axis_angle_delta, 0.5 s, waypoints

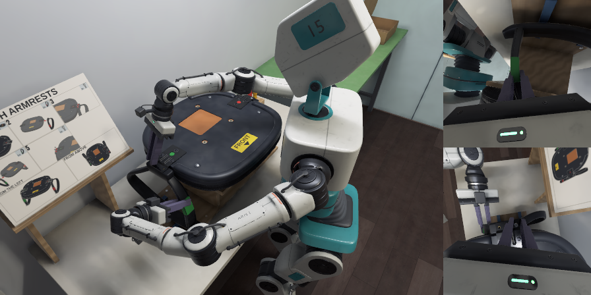R 586 148 315, 23 30 -93, 80 -60 1, 20. L 459 188 170, -43 -80 -42, 89 -30 -33, 16. Base. Camera 86 816 1057, 25 -71 -66, -95 -31 -3

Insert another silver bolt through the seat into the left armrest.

right position: 0.1 -0.7 2.6; rotation: 0.28 -0.33 -0.90 1.1; gripper: 1.9
left position: 0.0 0.0 0.0; gripper: 4.4
base: 0.0 0.0 0.0
